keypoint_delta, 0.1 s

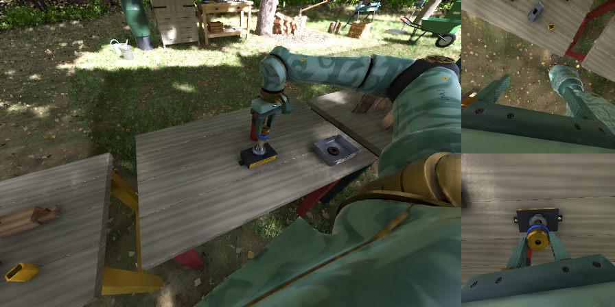R 122 364 441, 0 100 -1, -82 0 -57, 42. L -535 87 -150, 0 100 0, 83 0 56, 110. Base. Head -34 49. Camera 533, 0 75 66, 100 0 0

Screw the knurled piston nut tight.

R499499500500500469503501533 L500500500 B500500500
